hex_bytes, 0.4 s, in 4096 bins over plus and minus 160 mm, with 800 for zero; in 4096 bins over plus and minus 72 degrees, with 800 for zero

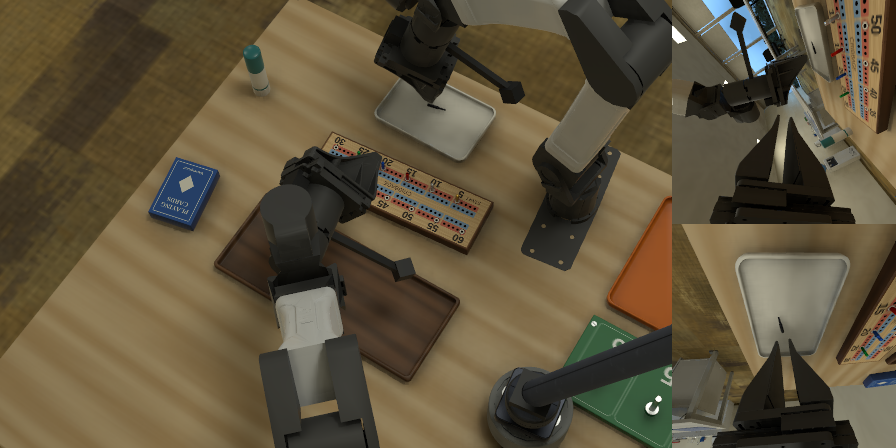R 24 1233 807, -28 95 11, -38 -1 -93, 13. L -58 1144 648, 31 15 94, -66 75 10, 13. Camera 2055, -8 89 44, 100 9 0

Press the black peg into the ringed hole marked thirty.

83D7FC8CB803800802D46800800800800800800D4D
